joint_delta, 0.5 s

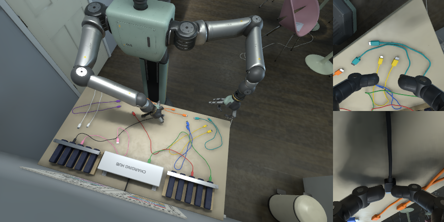R joints 80 -6 -111 89 -50 5 -30, 321 193 9, -28 32 -91, -82 -57 5, 7, tips 0 -14 129, 23 97 134, 0 11 129, -23 102 129. L joints 79 121 -90 118 -68 9 -41, 259 566 136, 20 -15 -97, 62 78 1, 24, tips 0 22 129, 23 -102 129, 0 -20 130, -23 -101 131. Torso joints 769. Base. Camera 768 305 966, -46 -8 -89, -26 96 5

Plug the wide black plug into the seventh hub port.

R495503496503503494498504t500500500i500505495m500504503r500500500 L500499500500500500500500t500500500i500500500m500500500r500498498 B500500500
